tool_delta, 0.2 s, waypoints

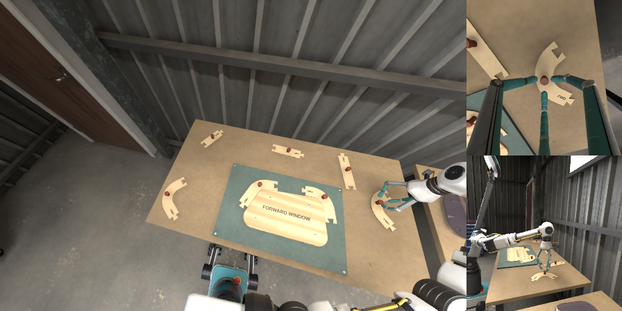R 682 730 162, 0 100 0, 41 0 -91, 34, tips 0 -23 200, 21 12 200, -20 12 200. Base. Camera 1634, -1 88 48, 100 1 0

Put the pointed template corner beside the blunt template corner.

R499500506500500500499t500500500i500500500m500500500 B500500500
